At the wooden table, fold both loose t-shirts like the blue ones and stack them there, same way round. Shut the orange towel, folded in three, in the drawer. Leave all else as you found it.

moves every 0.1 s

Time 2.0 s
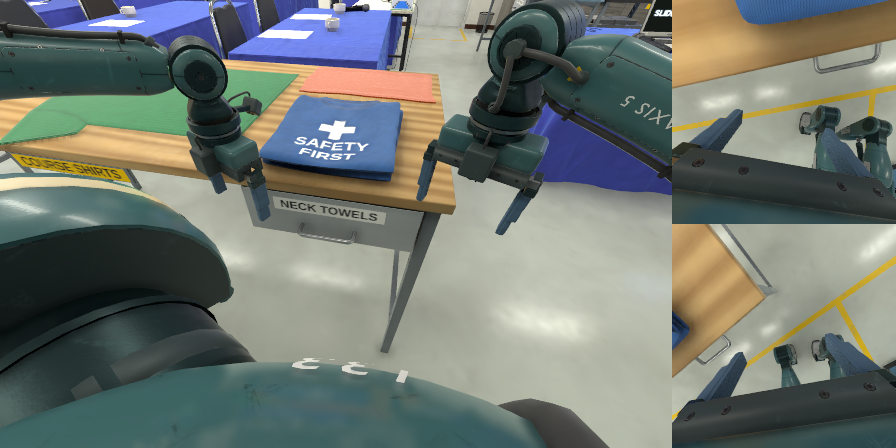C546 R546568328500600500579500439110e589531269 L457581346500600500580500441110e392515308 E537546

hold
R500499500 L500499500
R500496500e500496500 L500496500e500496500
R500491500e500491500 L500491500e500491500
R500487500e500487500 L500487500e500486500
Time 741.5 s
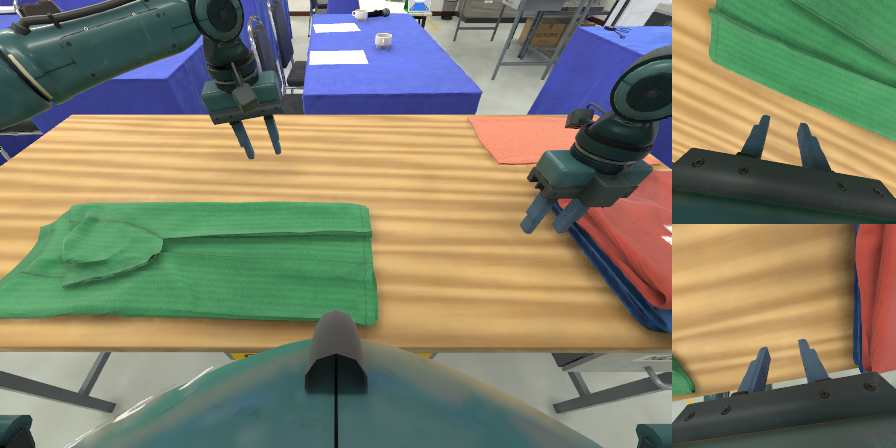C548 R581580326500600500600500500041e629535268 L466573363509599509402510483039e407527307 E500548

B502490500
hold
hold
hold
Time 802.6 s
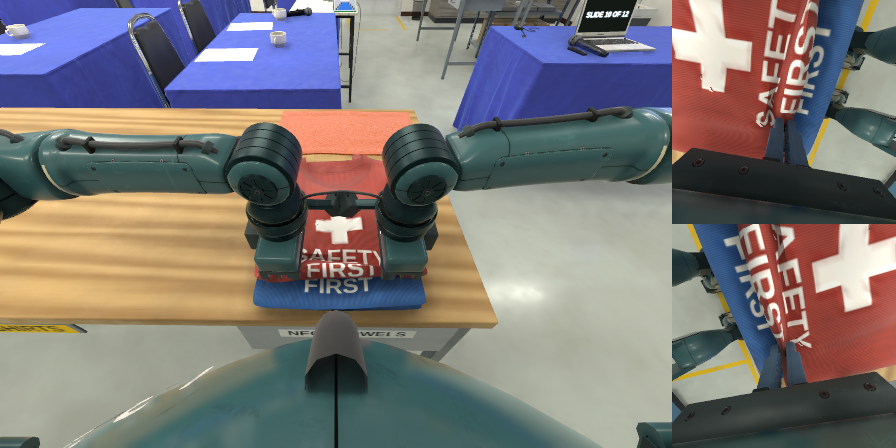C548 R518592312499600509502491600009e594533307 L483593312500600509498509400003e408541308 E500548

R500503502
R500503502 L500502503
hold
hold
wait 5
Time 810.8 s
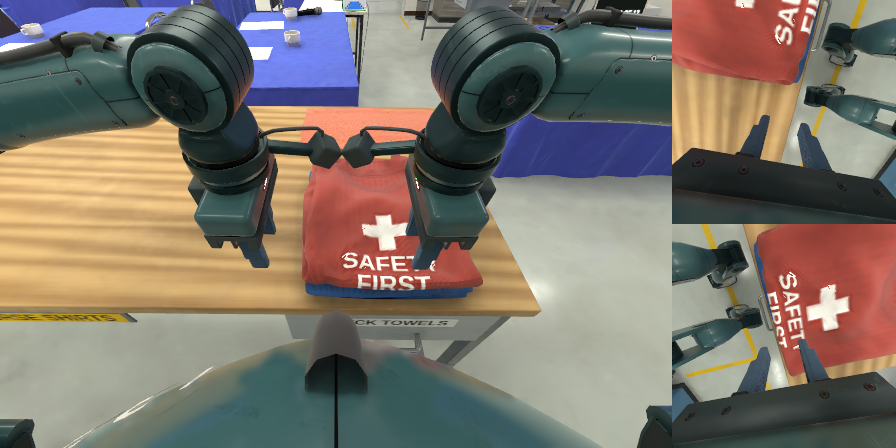C548 R524570307500600508502492600040e600522301 L477571307500600509498509400040e402530305 E500548

B494524500
B494525500
B493526500
B493527500
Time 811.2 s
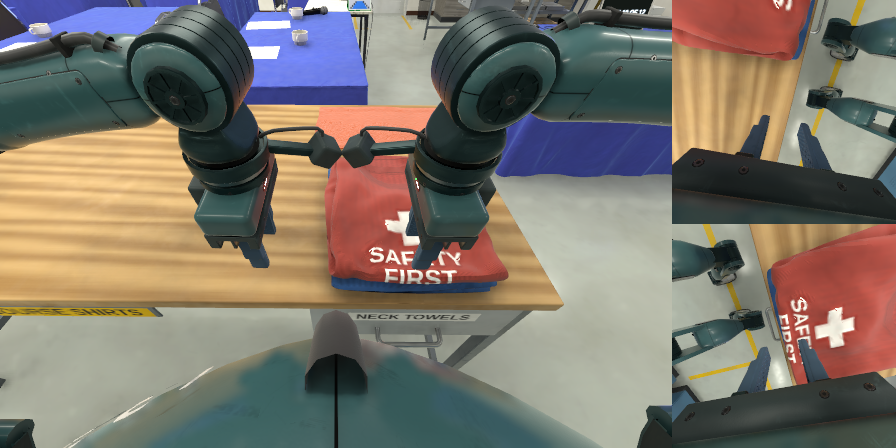C548 R524570307500600508502492600040e600522301 L477571307500600509498509400040e402530305 E500548

B493528499
B493529499
B492530500
B492531500
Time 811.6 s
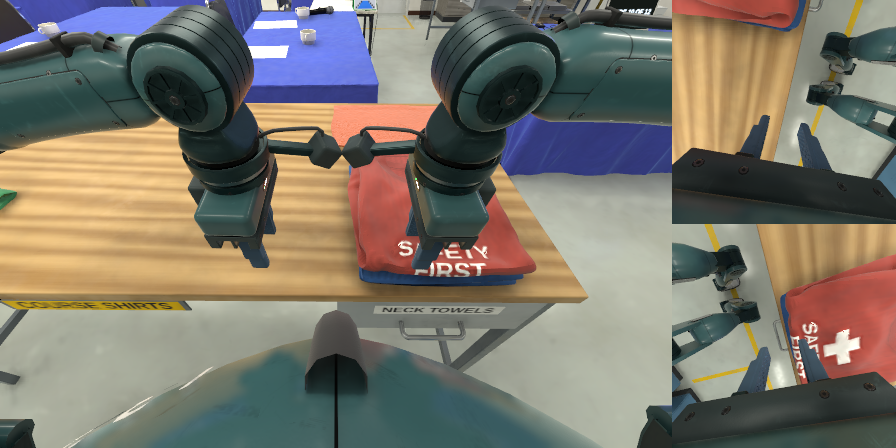C548 R524570307500600508502492600040e600522301 L477571307500600509498509400040e402530305 E500548

B492532500
B492533500
B491534499
B491535499
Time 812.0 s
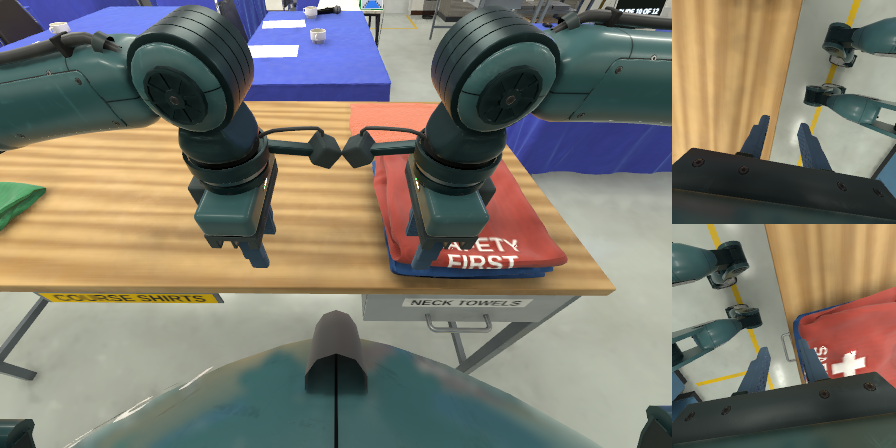C548 R524570307500600508502492600040e600522301 L477571307500600509498509400040e402530305 E500548

B491536500
B491536500
B491536500
B491537499
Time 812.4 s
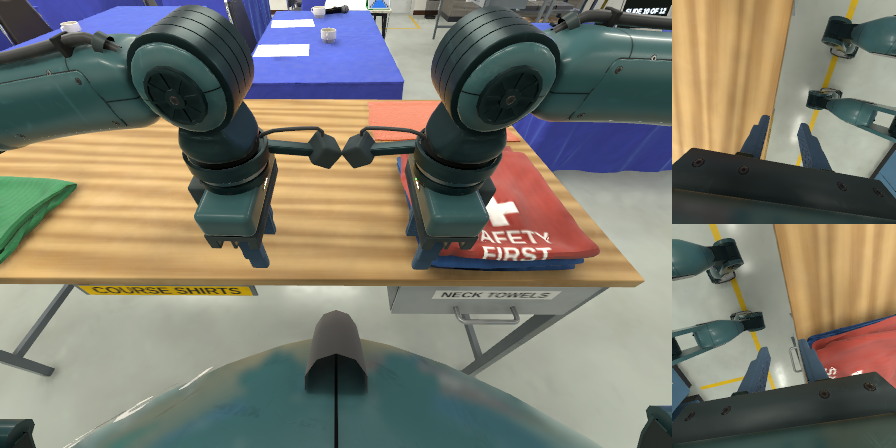C548 R524570307500600508502492600040e600522301 L477571308500600509498509400040e402530305 E500548

B490538499
B490538500
B490539500
B490539500
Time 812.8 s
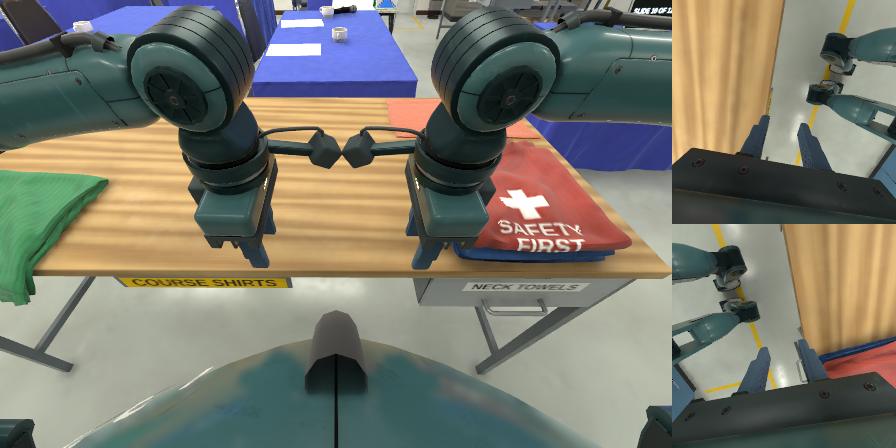C548 R524570307500600508502492600040e598522301 L477571308500600509498509400040e400530304 E500548

B490540500
B490540500
B490540499
B490540499
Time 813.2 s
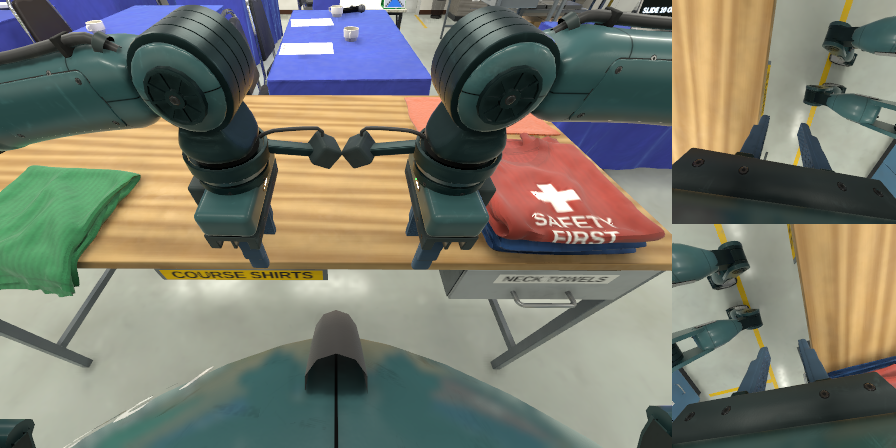C548 R524570307500600508502492600040e600522301 L477571307500600509498509400040e403530305 E500548

B490541499
B490541500
B489541500
B489541500
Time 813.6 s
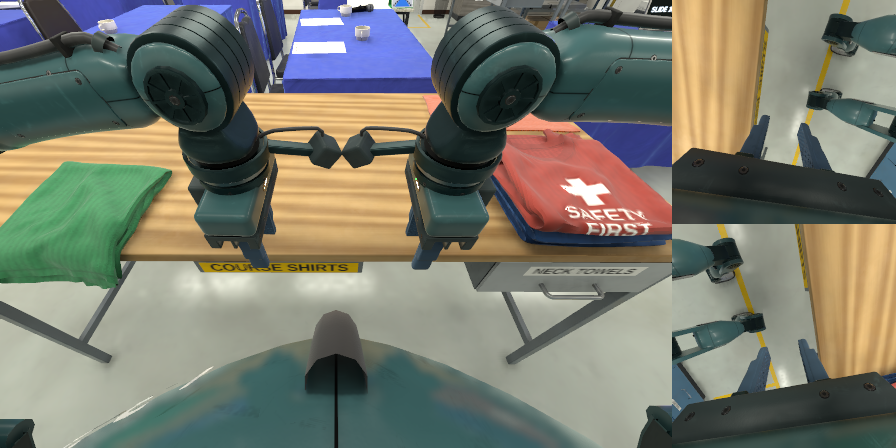C548 R524570307500600508502492600040e598522301 L477571307500600509498509400040e400530304 E500548

B490541499
B490541499
B490541500
B490540500
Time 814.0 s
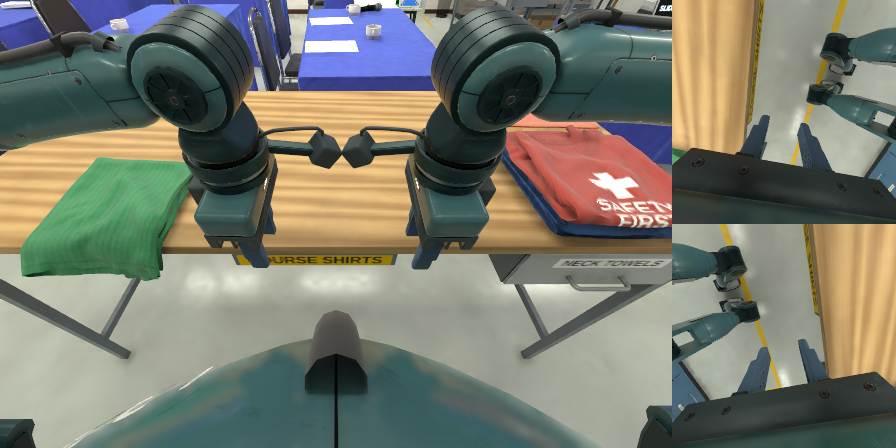C548 R524570307500600508502492600040e598522301 L477571307500600509498509400040e400530304 E500548

B490540500
B489540499
B489540499
B490539500
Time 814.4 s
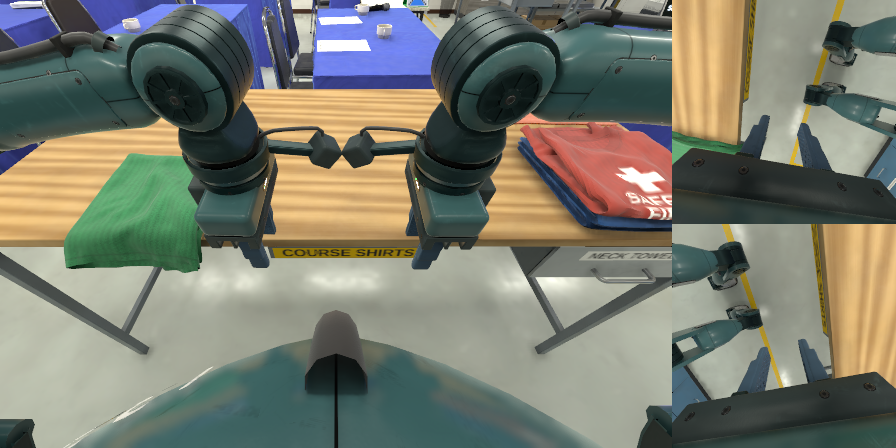C548 R524570307500600508502492600040e600522302 L477571308500600509498509400040e403530305 E500548

B491539500
B491539500
B490538499
B490538499
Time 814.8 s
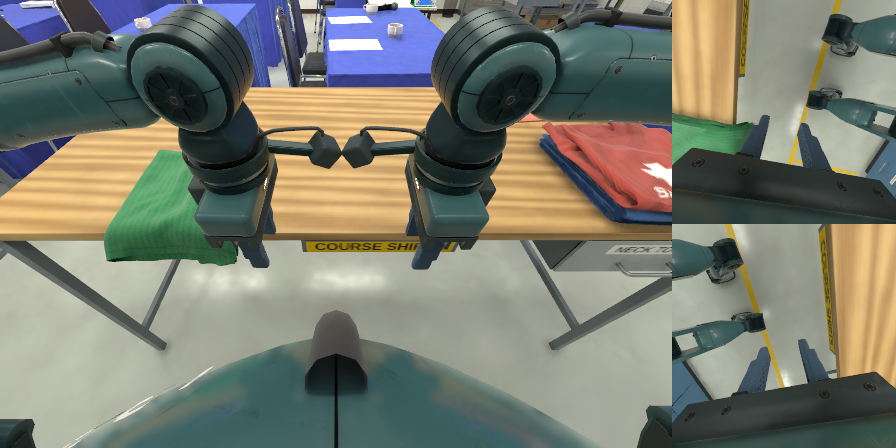C548 R524570307500600508502492600040e600522301 L477571307500600509498509400040e403530305 E500548

B490537500
B491536500
B491535500
B491535500
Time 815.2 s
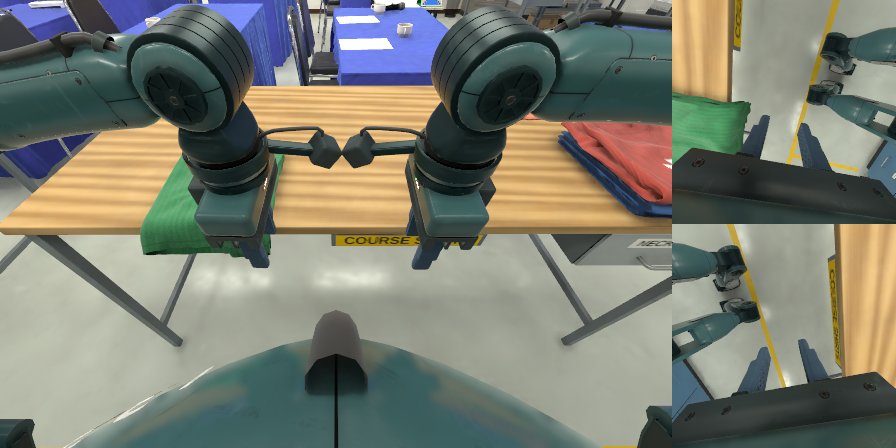C548 R524570307500600508502492600040e598522301 L477571308500600509498509400040e401530304 E500548

B491534500
B492534499
B492533499
B492532500
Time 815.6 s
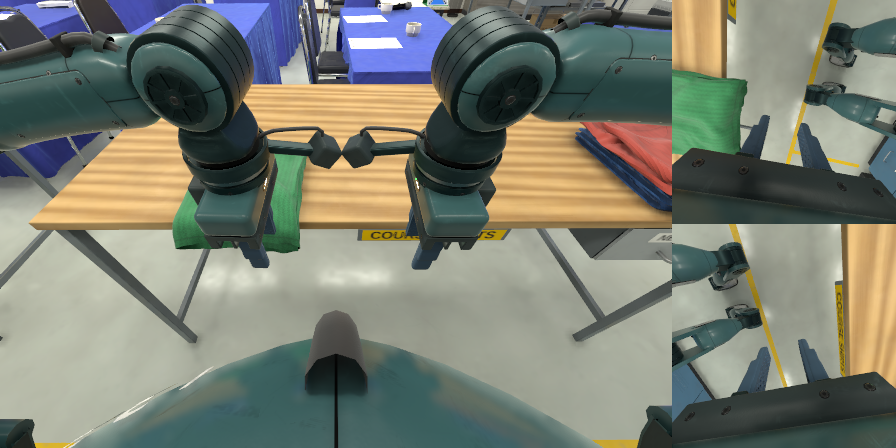C548 R524570307500600508502492600040e598522301 L477571308500600509498509400040e401530304 E500548

B492530500
B492529500
B493529500
B493528500
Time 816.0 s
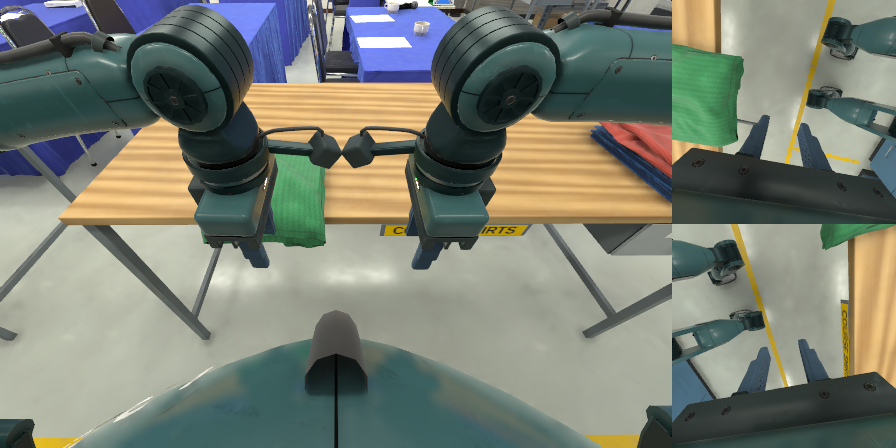C548 R524570307500600508502492600040e600522302 L477571308500600509498509400040e402530305 E500548

B493527499
B494526499
B494525500
B494523500
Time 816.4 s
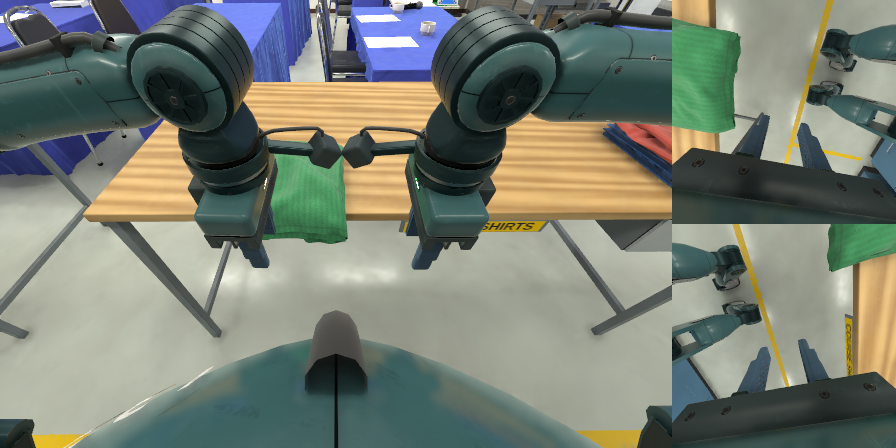C548 R524570307500600508502492600040e600522301 L477571307500600509498509400040e403530305 E500548

B494522500
B495521500
B495520500
B495518500
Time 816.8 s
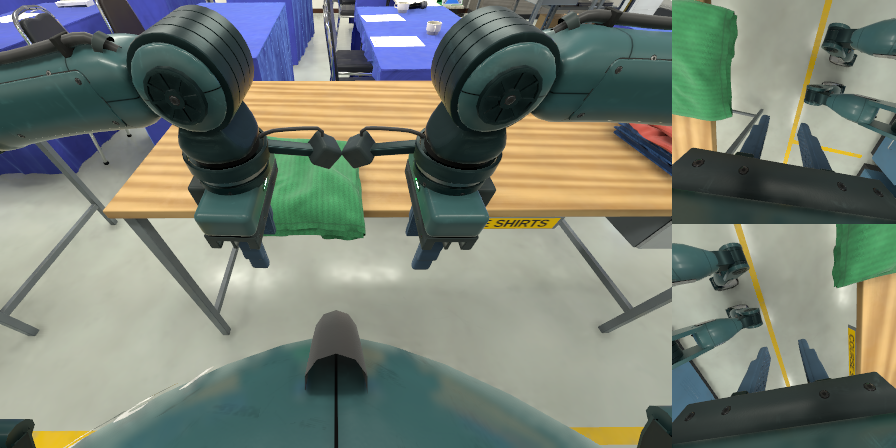C548 R524570307500600508502492600040e599522301 L477571308500600509498509400040e401530305 E500548

B496517500
B496516499
B496515499
B497513500
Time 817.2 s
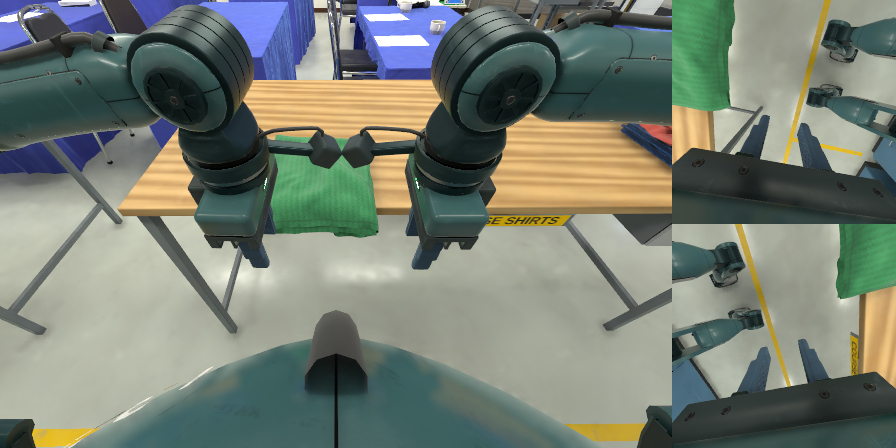C548 R524570307500600508502492600040e600522301 L477571307500600509498509400040e403530305 E500548

B497512500
B497510500
B498509500
B498508500
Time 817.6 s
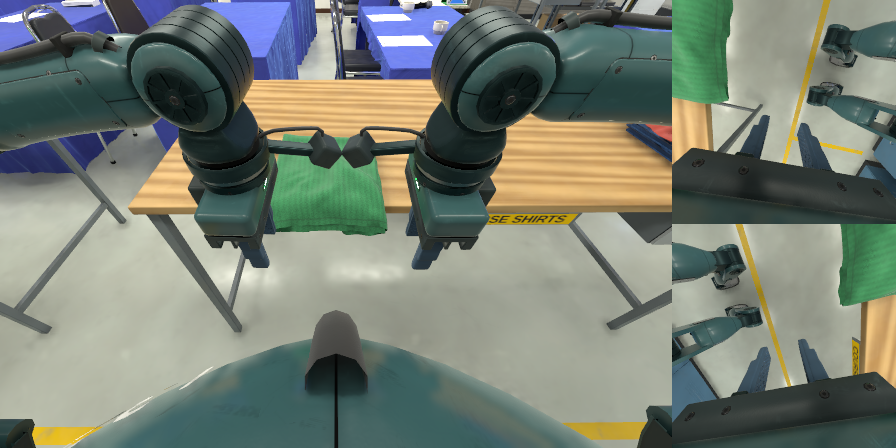C548 R524570307500600508502492600040e600522302 L477571308500600509498509400040e402530305 E500548

B498507500
B499505500
B499503500
B499502500
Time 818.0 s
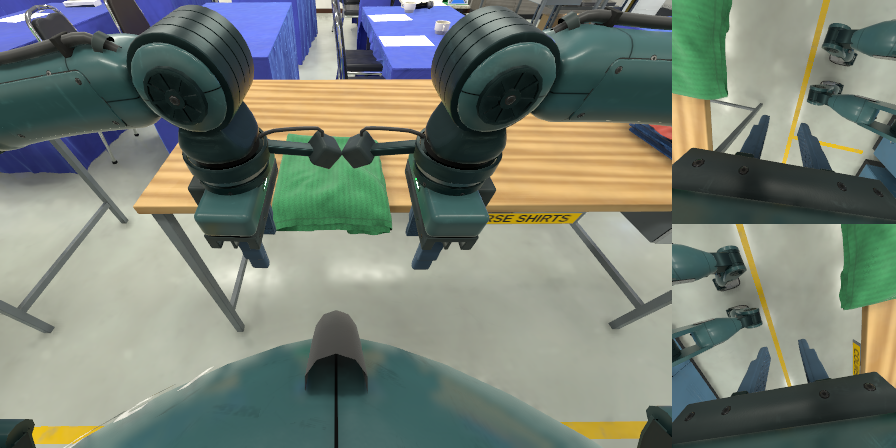C548 R524570307500600508502492600040e600522301 L477571308500600509498509400040e402530305 E500548

hold
hold
hold
R501505507507500500503 L499505507507500500503
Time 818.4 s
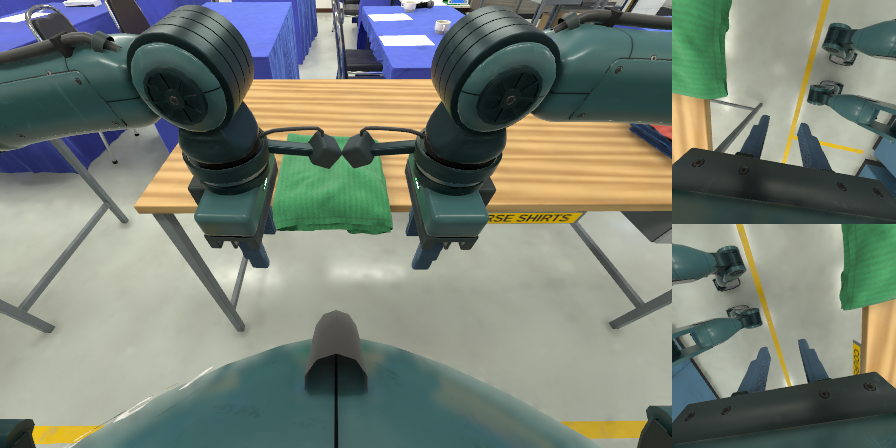C548 R524570307500600508502492600040e600522301 L477571307500600509498509400040e402530305 E500548

R501510514514500500505 L499509514514500500504
R501511516517500500500 L498511516517500500500
R501511516517500500500 L498510516517500500503
R501511515517500499500 L499510516517500499500
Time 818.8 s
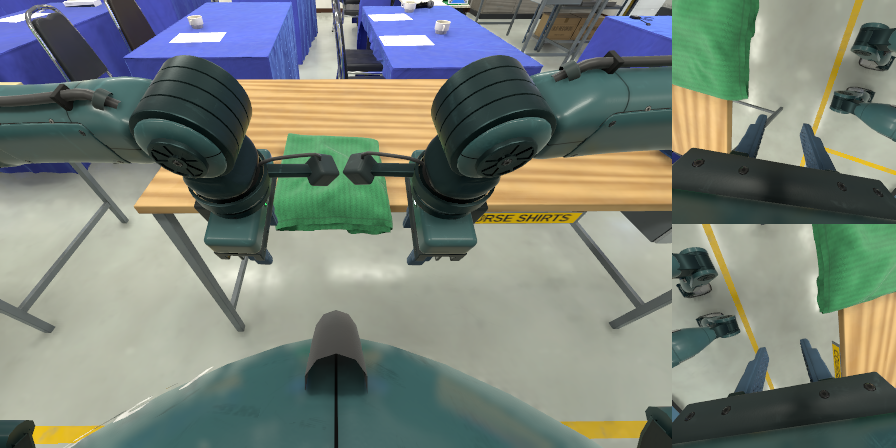C548 R525574314500595531502469595045e600523301 L476575314500595531498531405047e401531304 E500548

R501511516517500499504 L499510517517500499500
R501510516517499500500 L498511516516499500500
R502510516517499500503 L498510516516499500505
R502511516517500500500 L499510516517500500500
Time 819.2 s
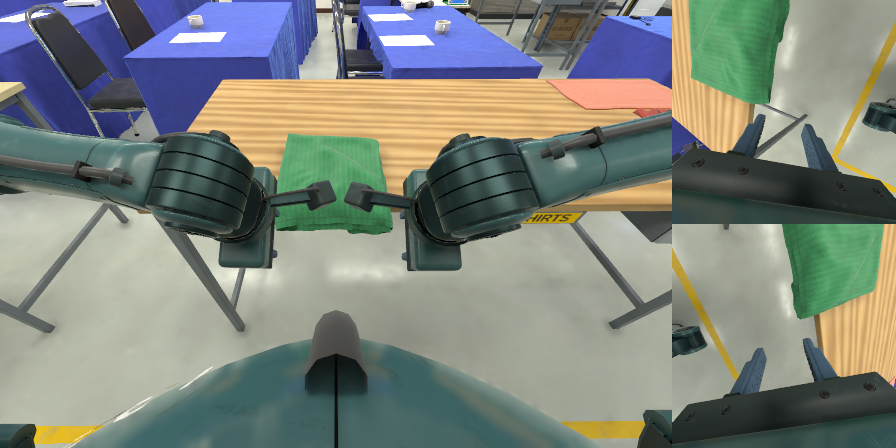C548 R525578320500586551501449586052e600526302 L476580320500586551499551414052e401534304 E500548

R501511516517500500500 L498510516517500500500
R501511516517500500500e493509505 L498510516517500500500
R501510515517500500505 L499510517517500500504
R501510515517500499500 L499510517517500500500
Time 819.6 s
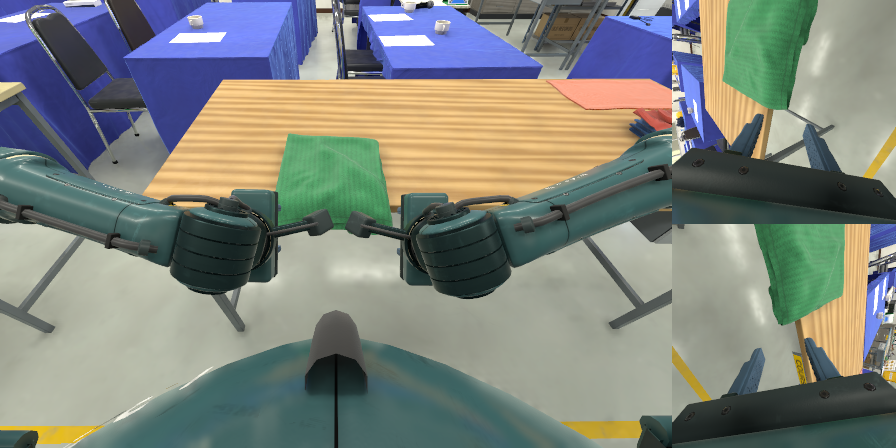C548 R526584328501568573501427568057e597530305 L475585328501568574499574432056e402539305 E500548

R501511516517500499500 L499510517517500499503
R501511516517500500500 L499510516517500499500
R501510516517500500504 L499510516517500500500e504512502
R501510516517499500500 L498509517517500500500e507510502
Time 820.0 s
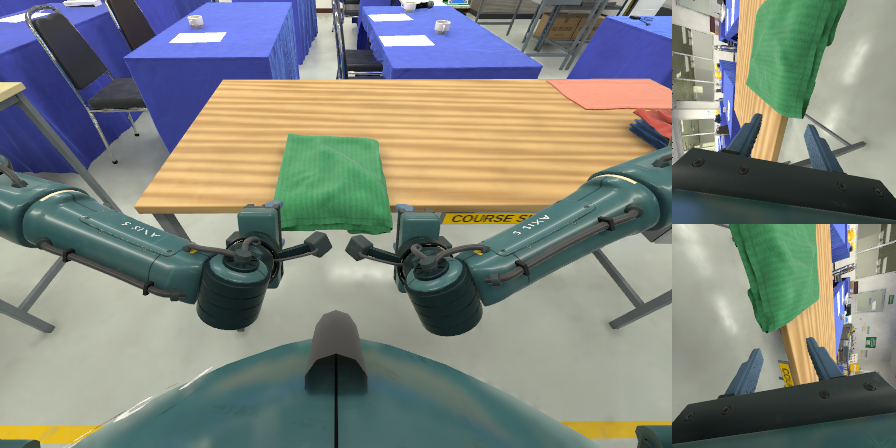C548 R527589335501547588501412547061e593538307 L474590335501547588499588453059e403545305 E500548

R501510516517499500503 L498509517517500500505
R501511516516500500500e492521502 L498510516516500500500
R501510514515500499500e495526499 L499510514515500500500
R500506508510500500500 L500505509510500500500
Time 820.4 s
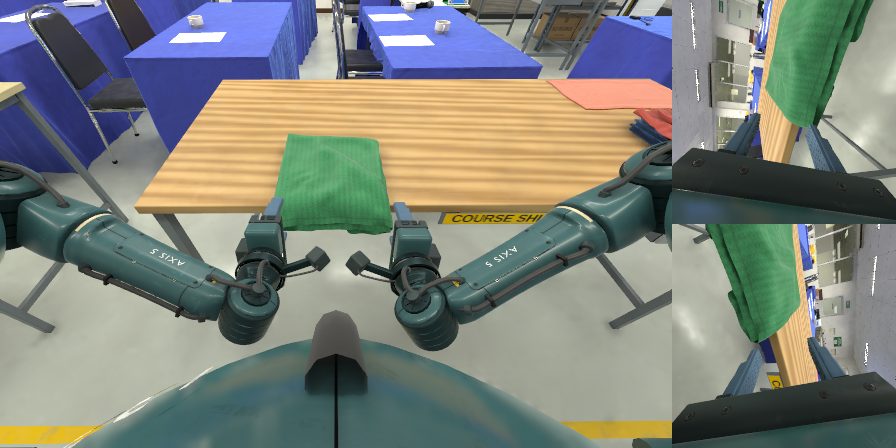C548 R527594341501524597500403524064e591546308 L474594342501524597499597476064e406550306 E500548

R500502503 L500501503
hold
hold
R497511497505499499505e497520497 L497510497505499500504e499519495
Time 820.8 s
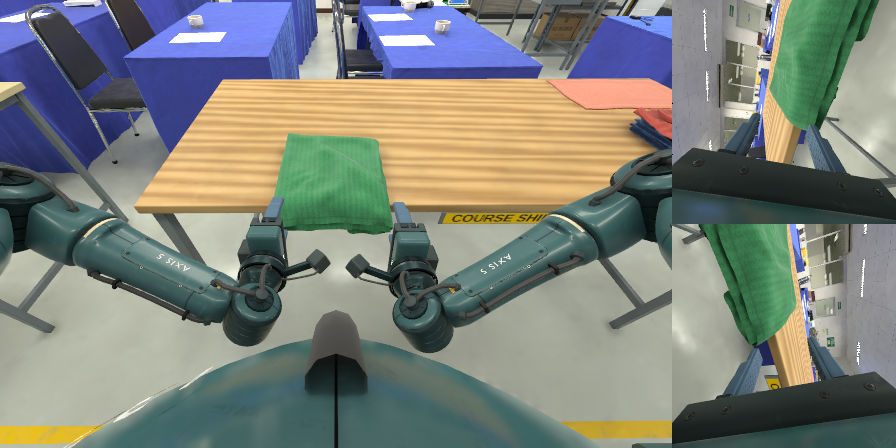C548 R527594342501521598501402521064e590548308 L474594343501521598499598479064e406551306 E500548

R494521495511499499509e494540493 L495520495511499499509e499536489
R493524495514499500500e492543491 L494523495514499499500e500540486
R494522496514498500505e492537490 L495520496514499500505e502535486
R496520497514498500500e493533489 L497519497514499500500e504532487
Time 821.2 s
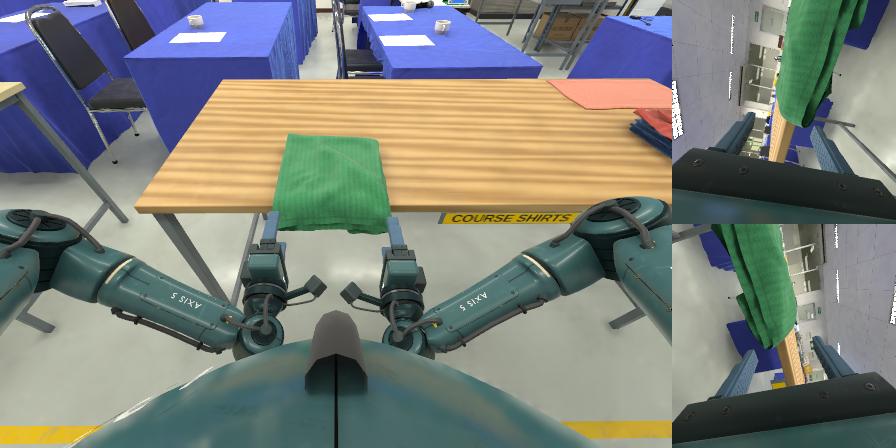C548 R524604341500502600500400502078e587565304 L472603341500502600500600498078e406566301 E500548

R497518499514499500505e494530488 L498517499514499500505e505529487
R498517502514499500500e494528487 L498515502514499500500e506526487
R499516505514499500505e494525487 L499513506514499500505e507524488
R499512512513499500500e494521488 L500510511514500500500e507520489
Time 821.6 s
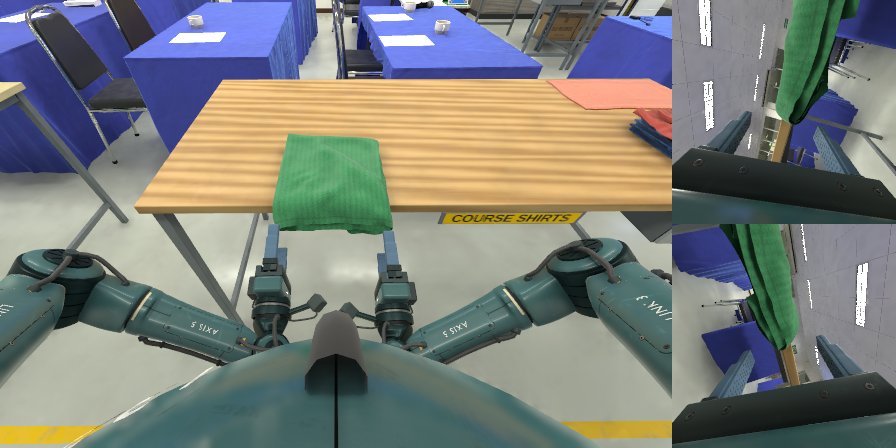C548 R524611341499480598500402480088e584577299 L471609341498480598500598520088e409578295 E500548

R499508518512499500500e494517490 L499507516512500501500e507516491
R500504523509500500500e496512493 L499504522508500501500e505511494
R500501524505500500496e498508495 L500501525505500500496e503507496
R499495523502500500500e502503496 L499495522
